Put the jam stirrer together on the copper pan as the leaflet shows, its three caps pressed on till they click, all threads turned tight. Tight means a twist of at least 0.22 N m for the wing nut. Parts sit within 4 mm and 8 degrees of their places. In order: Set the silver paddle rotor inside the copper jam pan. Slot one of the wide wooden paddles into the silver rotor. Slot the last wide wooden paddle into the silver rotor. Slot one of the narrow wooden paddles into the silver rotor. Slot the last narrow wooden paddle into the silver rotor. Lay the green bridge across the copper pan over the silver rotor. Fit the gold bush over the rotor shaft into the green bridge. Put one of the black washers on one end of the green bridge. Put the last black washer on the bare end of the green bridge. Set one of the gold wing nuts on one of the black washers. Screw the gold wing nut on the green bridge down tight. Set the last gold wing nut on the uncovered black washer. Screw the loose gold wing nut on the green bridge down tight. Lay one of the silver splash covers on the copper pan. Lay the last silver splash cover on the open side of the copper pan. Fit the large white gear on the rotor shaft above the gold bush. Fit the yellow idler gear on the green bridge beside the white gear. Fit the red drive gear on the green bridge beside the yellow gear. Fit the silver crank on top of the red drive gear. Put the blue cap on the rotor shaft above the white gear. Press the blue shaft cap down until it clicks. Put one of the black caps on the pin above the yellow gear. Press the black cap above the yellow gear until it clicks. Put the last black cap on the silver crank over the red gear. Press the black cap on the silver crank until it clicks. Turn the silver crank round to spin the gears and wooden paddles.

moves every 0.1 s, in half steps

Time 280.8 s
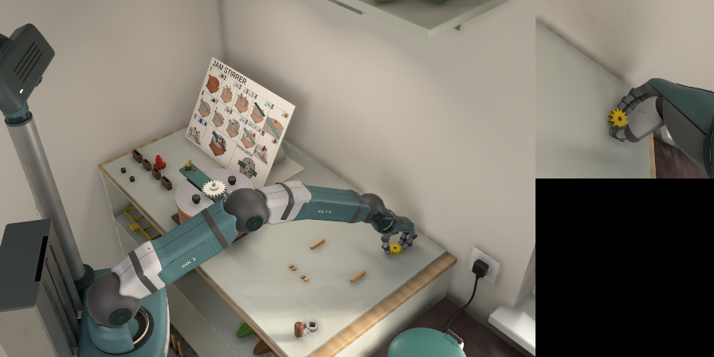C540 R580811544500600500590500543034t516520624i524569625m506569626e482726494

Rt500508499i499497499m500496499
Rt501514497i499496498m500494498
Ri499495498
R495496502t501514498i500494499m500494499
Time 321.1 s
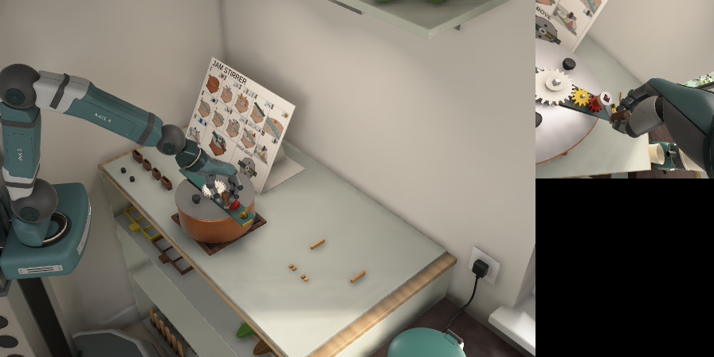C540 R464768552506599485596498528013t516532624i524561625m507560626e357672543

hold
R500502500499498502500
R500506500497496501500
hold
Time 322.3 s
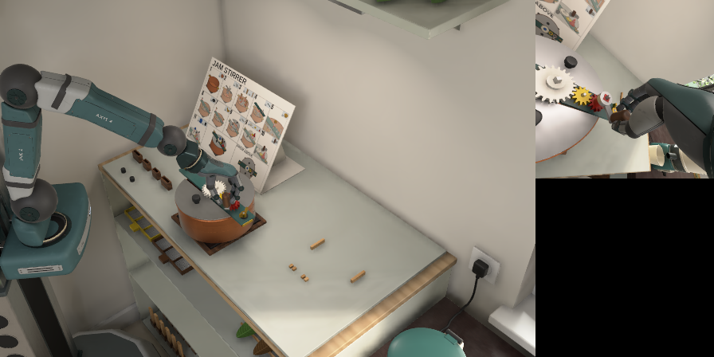C540 R464769552506598483596499529018t516529624i525564625m506562626e358673543

Rt500488500i500513500m500515499
Rt500491500i499509500m500512499
Rm500508499
Rt499499500m500501500
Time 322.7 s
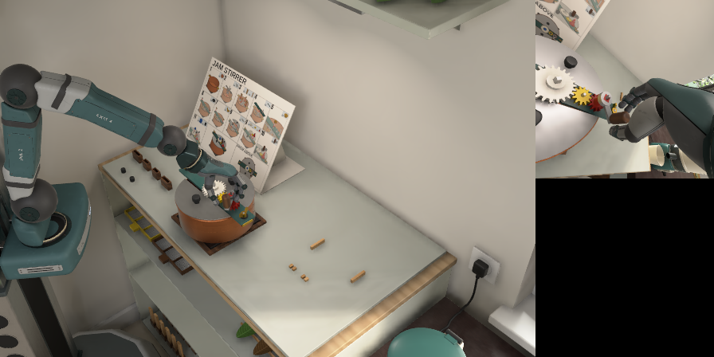C540 R464769552506598483596499529038t516520624i524573625m506574625e358673543

hold
R500494500
R500468500
R500442500
R498452499
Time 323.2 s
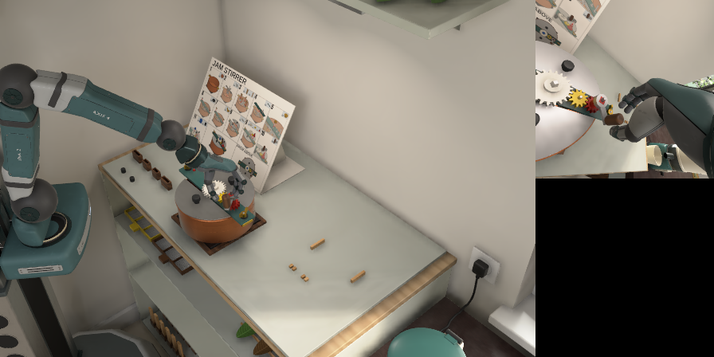C540 R464763552506598483596499529038t515520625i524573625m506573625e355672543

hold
hold
hold
R500498500
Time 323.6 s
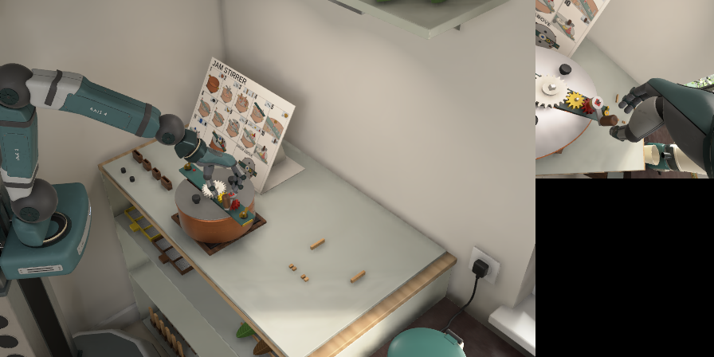C540 R464760552506598483596499529038t515520625i524573625m506573625e354672543

Rt500497501i499505502m500496498
Rt500487501i497515502m499483487
Rt500476500i495526500m499475471
Rt501472498i495526498m500475456
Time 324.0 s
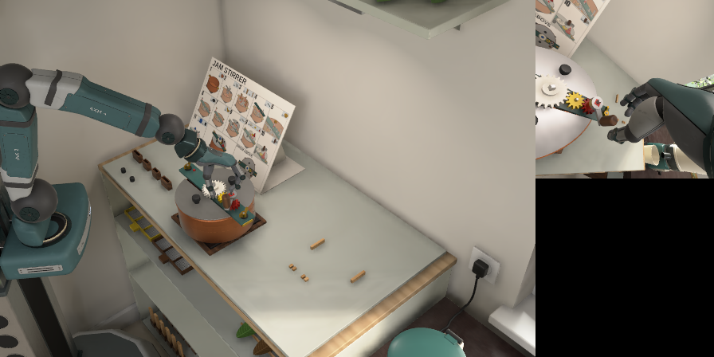C540 R464760552506598483596499529047t515510626i521587627m505557613e354672543

Rt500478497i494518496
Rm501495478
Rt500495499
Rm500500495
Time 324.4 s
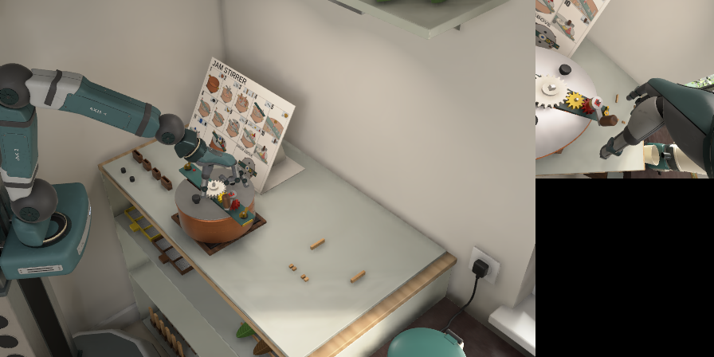C540 R464760552506598483596499529071t515488623i516605623m506543576e354672543

Ri500501500
hold
hold
R500500500498498499500t500501500i500498501
R499500502491488495500t500512501i500481502
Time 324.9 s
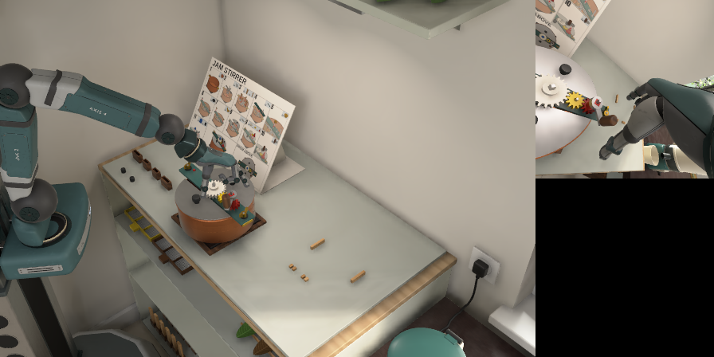C540 R464760552507598483595499531071t515488623i515605624m506543574e354672543

R496500503484478492500
R496502503479472489500t500515501
R496502503480472487500t500513500i500489500
R499502502486482492500t500513500i500488500
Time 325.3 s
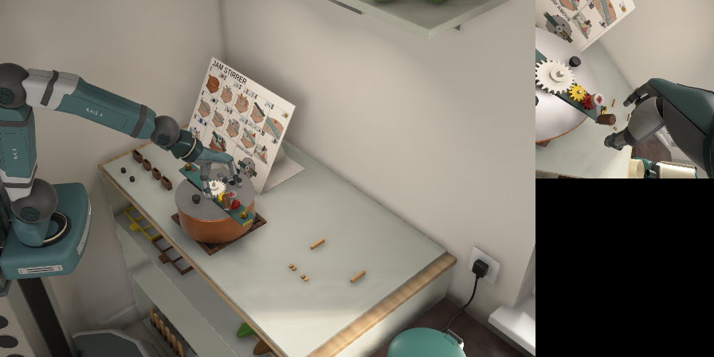C540 R464760552519594472588497548043t515506624i515584626m506543574e352672543

Rt500513500i500488500
Rt500512500i500495500
Rt500500501
Rt501510499i501488498m500500499
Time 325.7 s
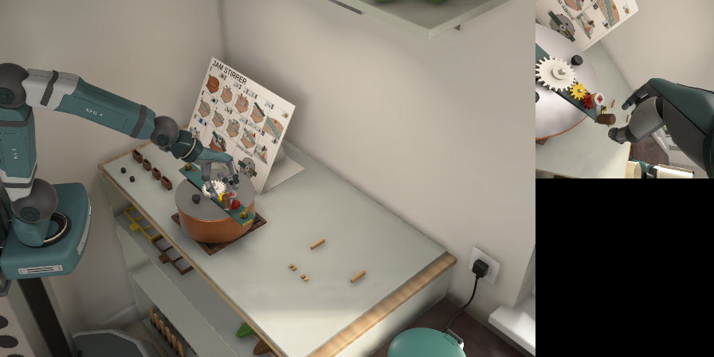C540 R464760552519594471587497549029t515515625i515576626m506543574e352672543

Rt500502500i500498500m500501500
Rt500504500 B500500506
Rm500500501 B501500518
B502500533
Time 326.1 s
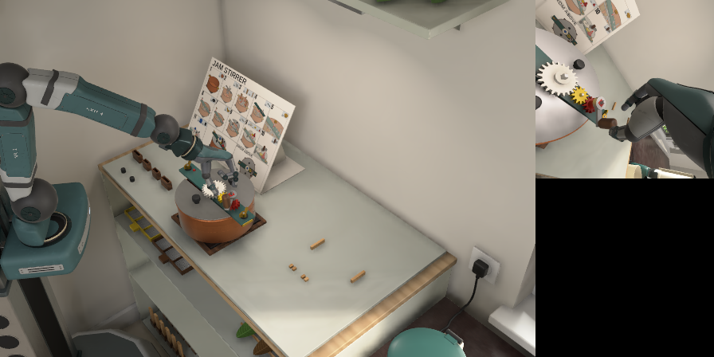C540 R464760554520594471586497550024t516519625i516574625m506544574e352672544

R499500502 B502500546
R499500502 B503500557
B503500567
R499498502 B504500574
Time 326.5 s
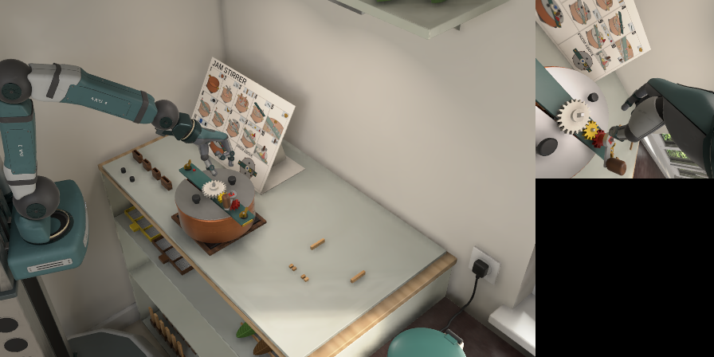C540 R460760579524594475576497565024t515519625i516574626m506543574e352672547

B504500579
B504500580
B503500579
R500500500 B503500576
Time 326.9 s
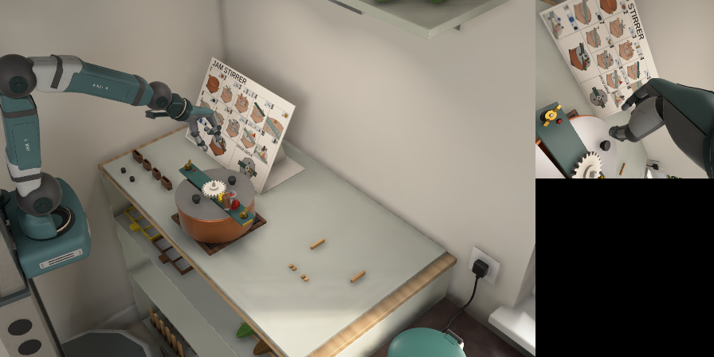C540 R450760609529594481559497580024t515519625i516574626m506543574e351672553

B504500570
B503500561
B503500549
B502500537
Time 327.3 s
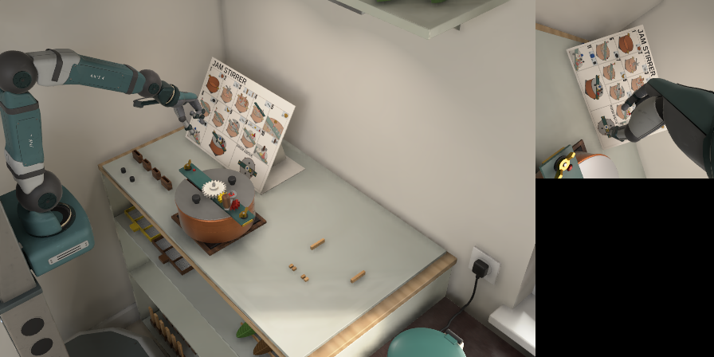C540 R439760627532594486546497589024t515519625i516574626m506543574e350672558

R501500498 B501500523
B500500511
R501500498 B496500511
B490500524
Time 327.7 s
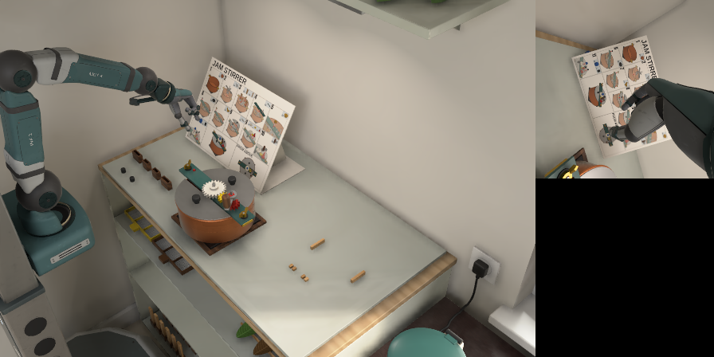C540 R434760632533594488541498591024t515519625i516574626m506543574e349672559

B482499542
R494496499 B477499556
B473499565
R500500500 B471498570
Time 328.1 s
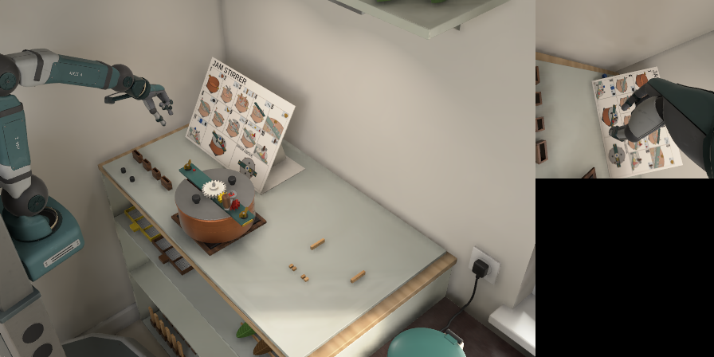C540 R415760640534594493529497596024t515519625i516574626m506543574e340672555

B470498573
B472498568
B476499558
B481499545
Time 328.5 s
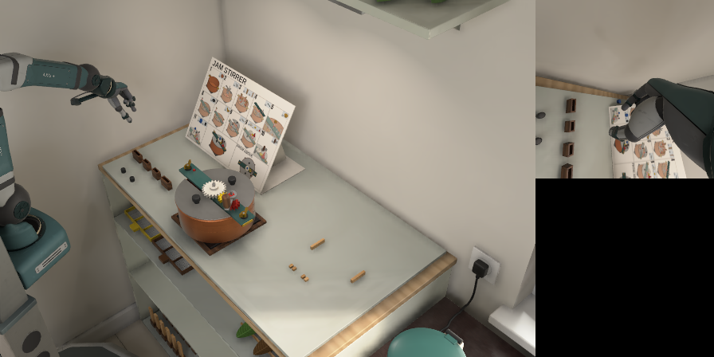C540 R384760646535594500508497600024t515519625i516574626m506543574e330672549

B488500530
B495500514
R502502501
R504502502
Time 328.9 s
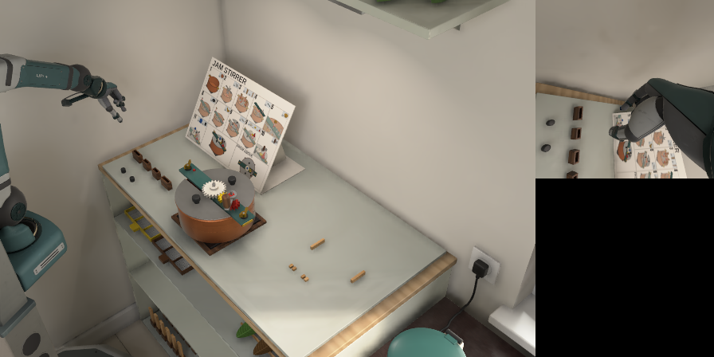C540 R378760647535594501504497600024t515519625i516574626m506543574e327672546

hold
hold
hold
hold
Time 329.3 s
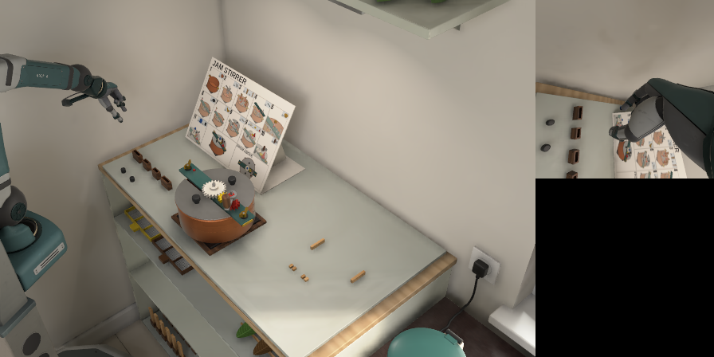C540 R378760647535594501504497600024t515519625i516574626m506543574e327672547

R524520531500502500500
R548540564
R564556584500504500500
R564554584
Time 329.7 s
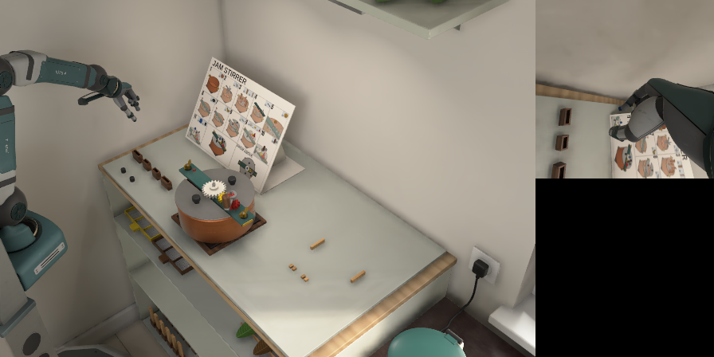C540 R388768660535594500506498600024t515519625i516574626m506543574e334675559

R560550579501504498500
R561550582
R562552583
R563552581503504499500
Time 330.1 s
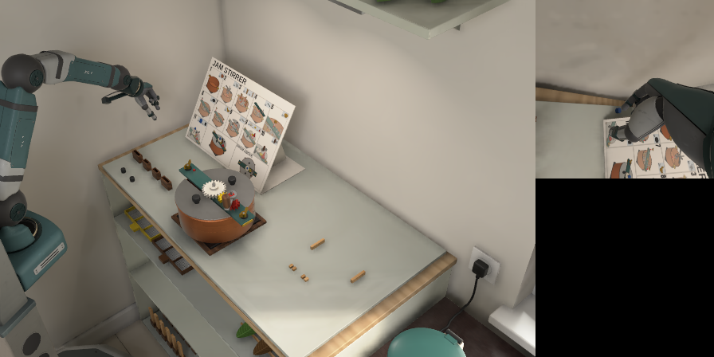C540 R400779676535594499508498600024t515519625i516574626m506543574e345684578

R562552580
R561552582
R561552582501502498500
R561552582
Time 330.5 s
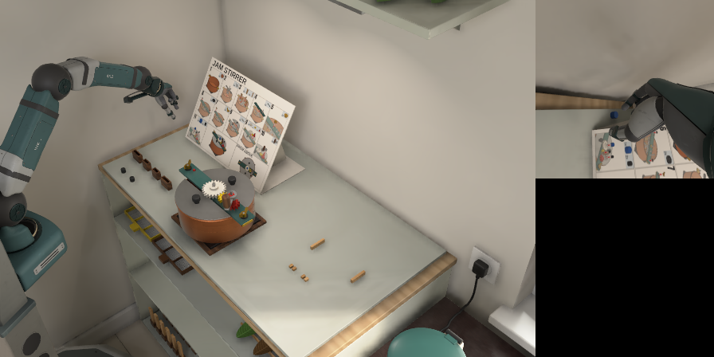C540 R413789692535594498510498599024t515519625i516574626m506543574e354700593

R562552580
R563554577503502499500
R566558555503504499500
R562558533503506499500
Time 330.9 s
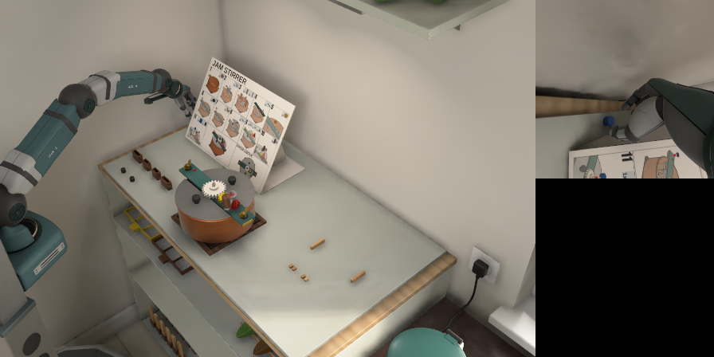C540 R426801706535594498512498599024t515519625i516574626m506543574e363722605

R538538513
R516514504
hold
hold
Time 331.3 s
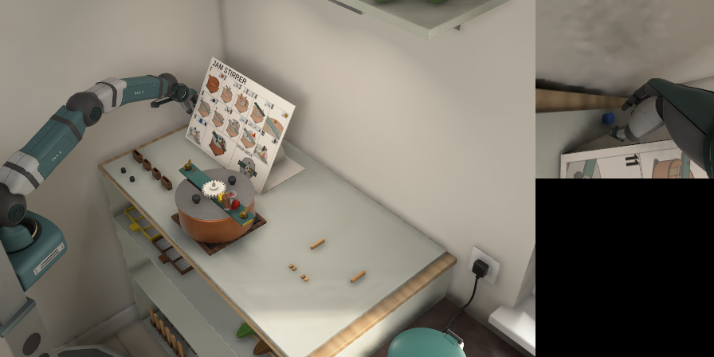C540 R429804707535594498514497599024t515519625i516574626m506543574e366730607

hold
hold
hold
R502500501
hold
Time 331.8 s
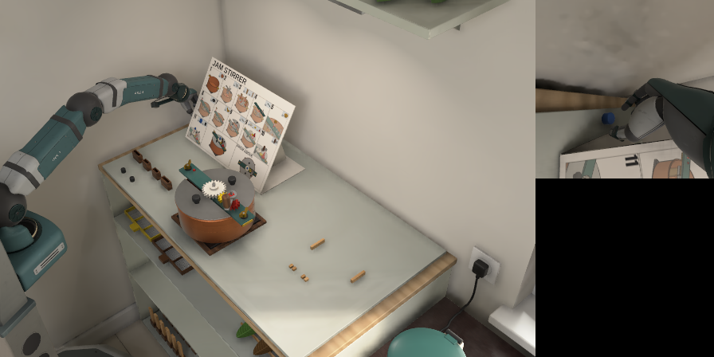C540 R429804707535594498514497599024t515519625i516574626m506543574e366730607

hold
R500498500
hold
R500510500
R499528502
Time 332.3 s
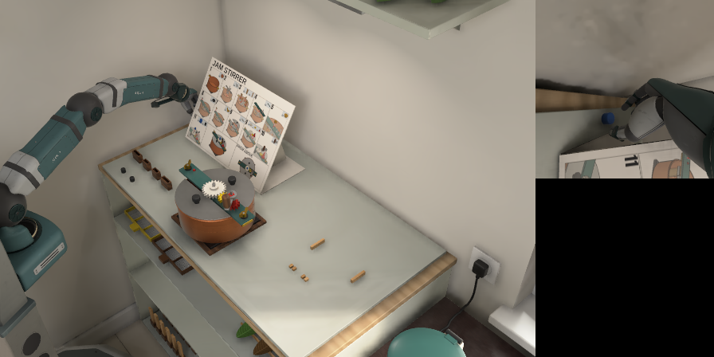C540 R429804707535594498514497599024t515519625i516574626m506543574e366730607

R501538503
R501532503
R500520500
hold
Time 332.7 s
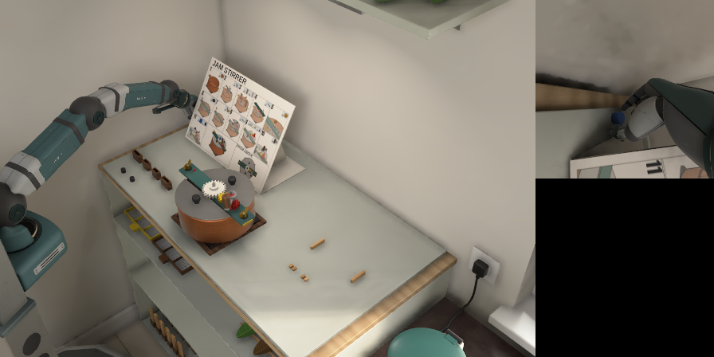C540 R429811707535594498514497599024t515519625i516574626m506543574e366734608

hold
hold
Rt500507500i500495500
hold
Ri500495500
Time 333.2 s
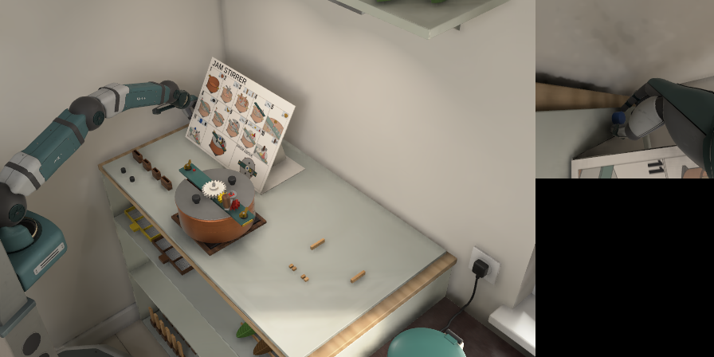C540 R429811707535594498514497599017t515524625i516570626m506543574e366734608

Rt500506500i499495500
Rt500506500i499495500
Rt500506500i500494500
Rt500506500i500494500
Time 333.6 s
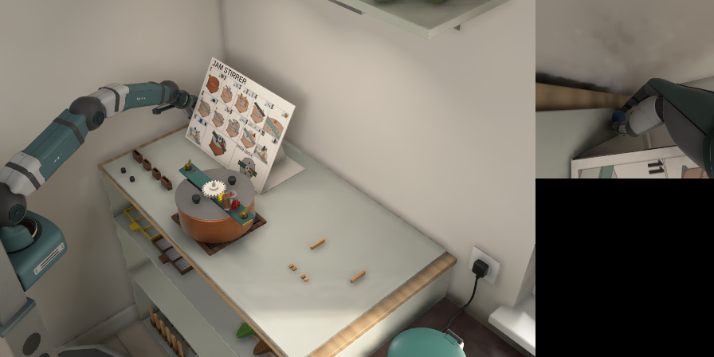C540 R429811707535594498514497599010t515529625i515566626m506543574e366734608

Rt500503499i500496499
Rt501508497i501492497m500500498
Rt501513496i502487496m500500497
R500492500t501515495i502487496
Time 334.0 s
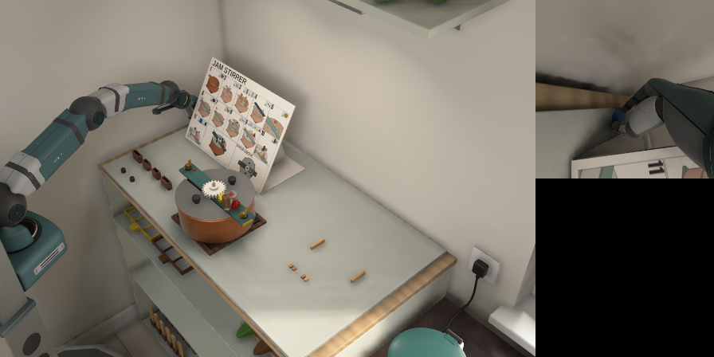C540 R429811707535594498514497599008t515530625i515564625m506543572e366734608

R497454501m500500497
R495410502m500500497
R496384498m500500497
R498382495t502513496m500500497
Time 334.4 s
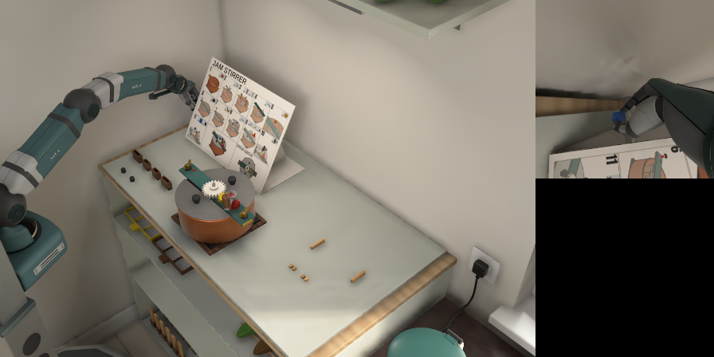C540 R429793707535594499513497599008t515531624i515564625m506544569e365727606

R500382491
R502384488m500500497
R506396467500502500500
R511418445499506502500m500500497
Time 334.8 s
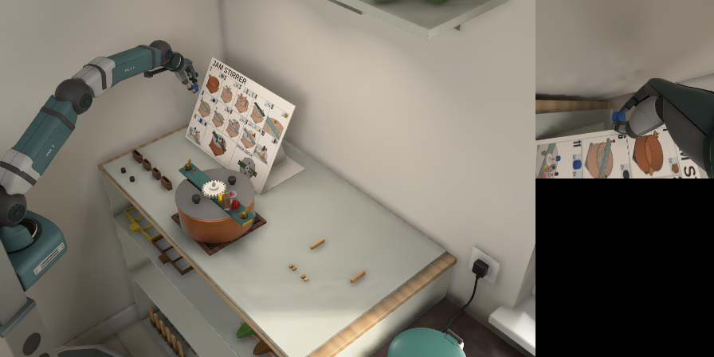C540 R429771702535594498515497599008t515531624i515564625m506544566e363716601

R517450416499510502500
R520482398500512500500
R522500385500512500500m500501498
R523502383498514499500
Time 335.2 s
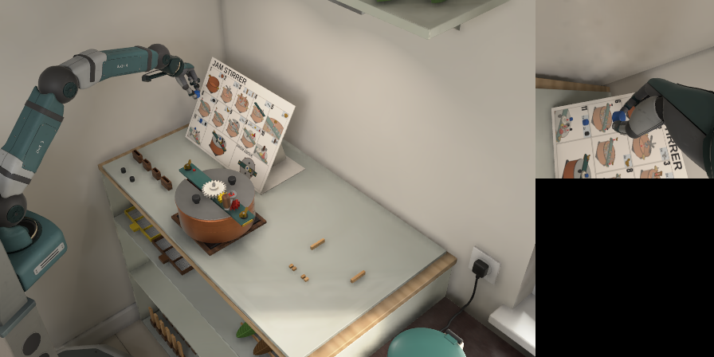C540 R433767682535594496523496597008t515531624i515564625m507544564e360699588

R524502382497514501500
R526504383497516501500
R526504383499516502500
R525502384500516500500
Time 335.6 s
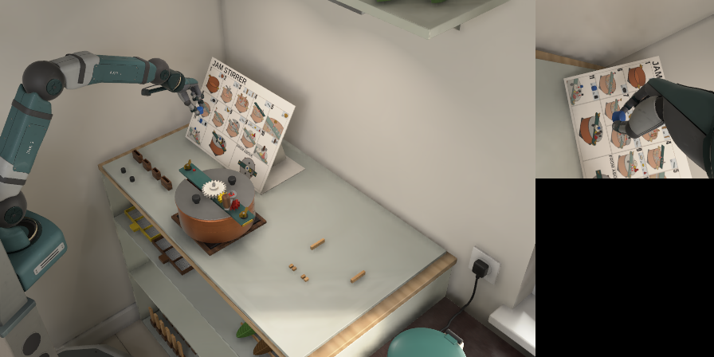C540 R438768658534594492533496594008t515531624i515564625m507545563e357688575

R526502383500516500500
R526502383497518501500
R526504383499518502500
R526504383499520502500
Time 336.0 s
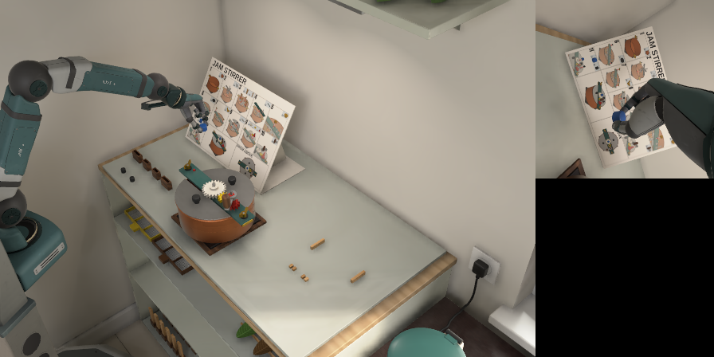C540 R442768637533594488543497590008t515531624i515564625m507545563e354682564

R527502381500520500500
R527502381498520499500
R526502383498520499500
R527502381499522502500
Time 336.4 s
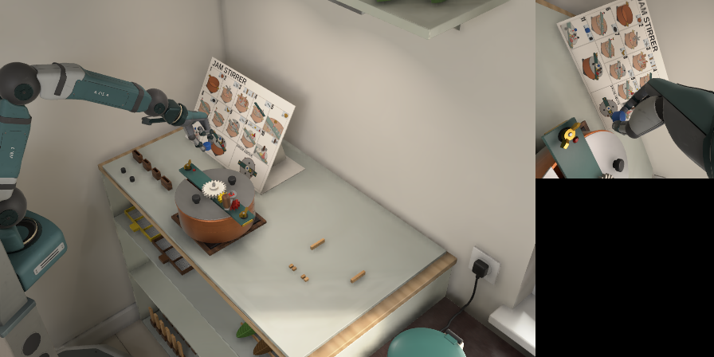C540 R446769614531594483556496583008t515531624i515564625m507545563e351678555

R527502381499524502500
R525502380500524500500
R525504380498524499500
R524502386498522499500
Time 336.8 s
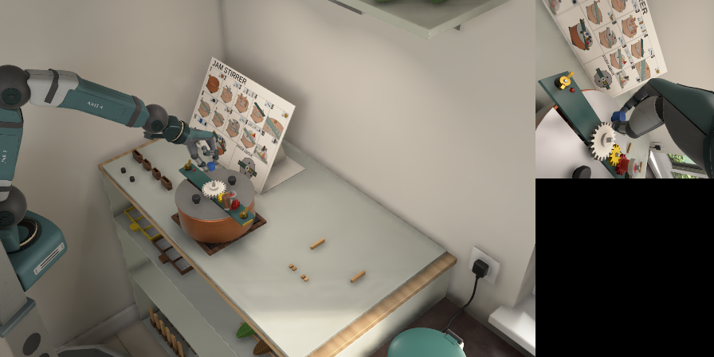C540 R452769587527594478570496571008t515531624i515564625m507545563e349676549

R517502425497514501500
R508500468
R504500493
hold
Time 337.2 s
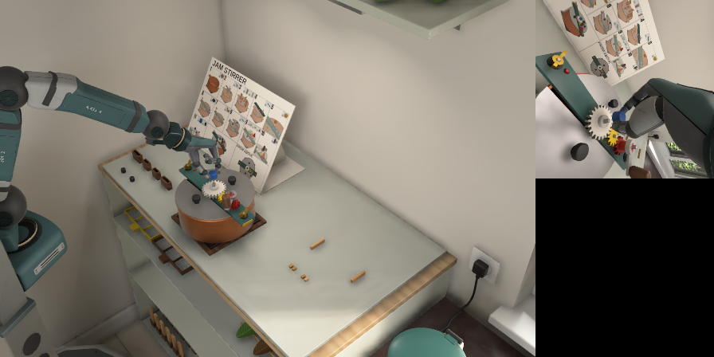C540 R453770581526594476573497568008t515531624i515564625m507545563e349676546

hold
hold
R496510495498498495500
R493520492498496492500
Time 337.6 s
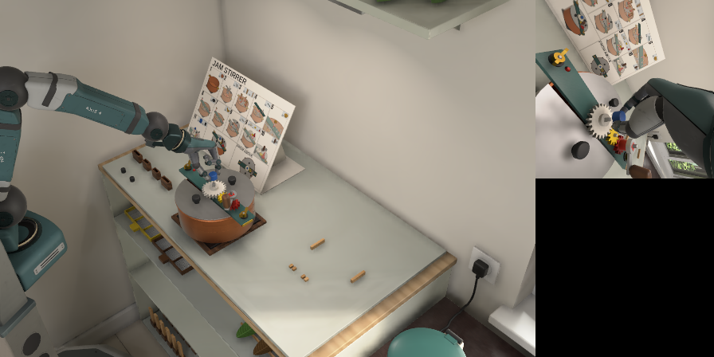C540 R453771580528593476572496569008t515531624i515564625m507545563e349675546

R495522493498496492500
R497518496
R500518500500500500500
R500516500
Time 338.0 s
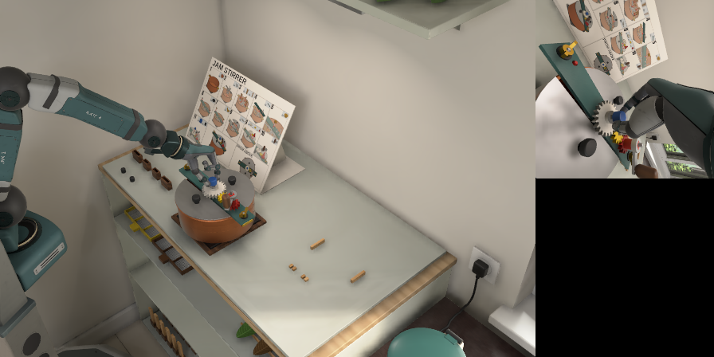C540 R452774579531592475571495570008t515531624i515564625m507545563e349676547

R500512500
hold
hold
hold
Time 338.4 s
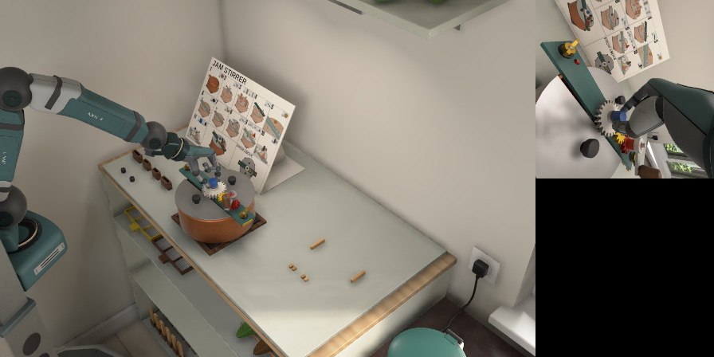C540 R452776579530592476571495570008t516531624i515564625m507545563e350676547

hold
hold
Rt500507498i501493498
Rt500501500i500500501
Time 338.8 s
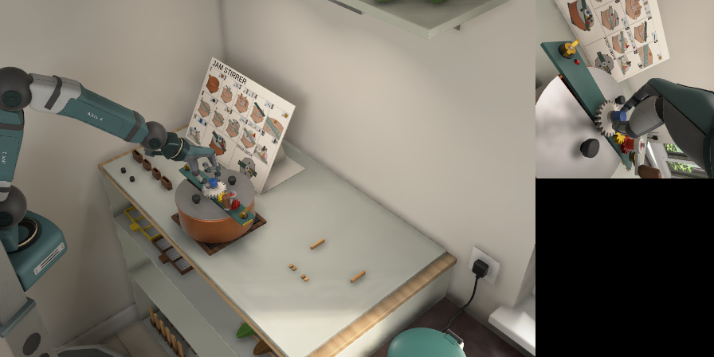C540 R452776579530592476571495570009t516531624i515564625m507545563e350676547

Rt500498500i500502500
Rt500496500i500504500
Rt500495500i500504499
hold
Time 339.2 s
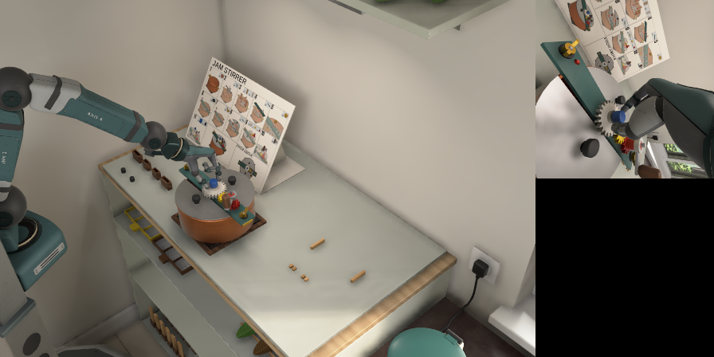C540 R452776579530592476571495570015t515527624i515569625m507545563e350676547

Rt500497500i500501500m500499502
Rm500499506
R500496500505506503500m500499508
R503490499511516508500t500499500m500499507
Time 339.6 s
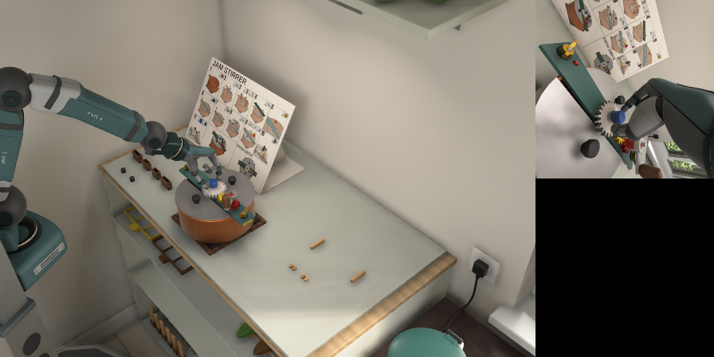C540 R452775580528593477573495568016t515525624i515570625m507543569e350676547

R503486499518522512500m500500505
R504486497519526515500
R504486497519526515500m500500502
R504486497519526515500m500501502
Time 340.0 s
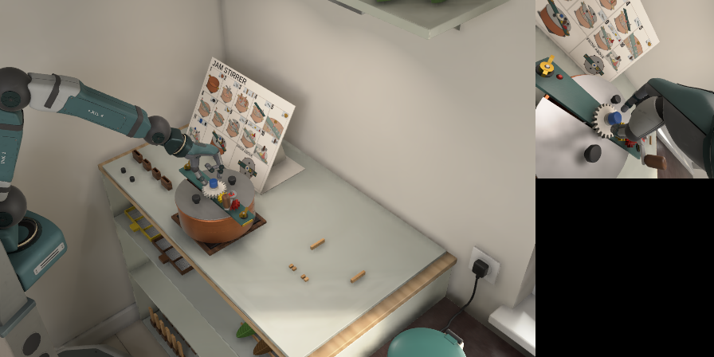C540 R452773579515598486585495552017t515524624i515570625m507543573e350676546

R502486496518528512500
R502486496518528512500
R506486497518528512500
R516486499517526511500
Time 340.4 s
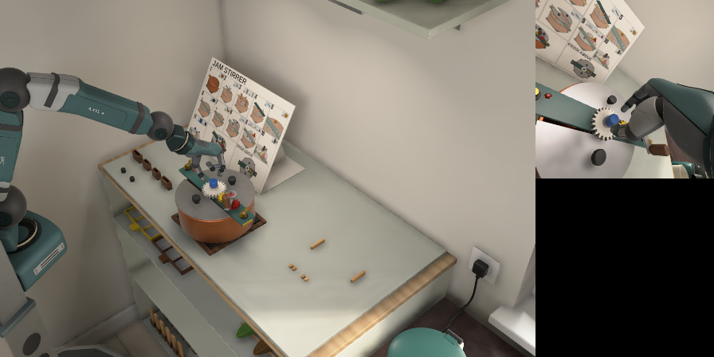C540 R453770579506600495593496536017t515524624i515570625m507544574e350676546

R532488499511520508500
R549490501504510505500
R546494502502504501500
R527498501
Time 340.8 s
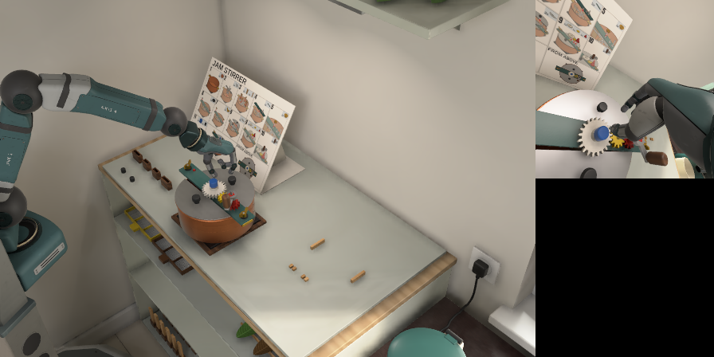C540 R461768580501600500596499527017t515524624i515570625m507544574e356678547

hold
hold
hold
R490508506500498500500
